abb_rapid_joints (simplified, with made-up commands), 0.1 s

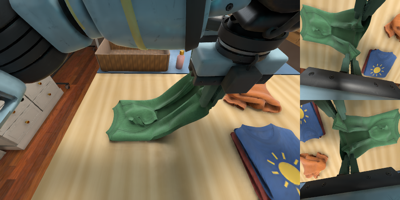R joints 146 25 -90 86 112 -105 -117, 523 -121 979, -10 -5 -99, -2 100 -5, 5. L joints 142 -7 -77 86 -79 100 -83, 410 -124 976, 10 -3 -99, 2 -100 3, 7. Torso joints 276. Base. Camera 232 1 1174, 67 1 -75, 2 -100 0
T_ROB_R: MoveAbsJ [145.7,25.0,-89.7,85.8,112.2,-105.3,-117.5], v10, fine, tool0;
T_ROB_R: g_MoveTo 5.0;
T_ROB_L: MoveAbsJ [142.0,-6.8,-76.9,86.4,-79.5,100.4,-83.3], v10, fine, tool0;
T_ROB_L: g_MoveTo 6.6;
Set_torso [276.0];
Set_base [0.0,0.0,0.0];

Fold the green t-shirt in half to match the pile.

T_ROB_R: MoveAbsJ [148.7,23.6,-90.9,83.1,114.4,-106.7,-118.4], v150, fine, tool0;
T_ROB_R: g_MoveTo 0.0;
T_ROB_L: MoveAbsJ [146.0,-6.3,-77.5,84.7,-75.7,99.4,-84.7], v200, fine, tool0;
Set_base [0.0,0.2,0.0];
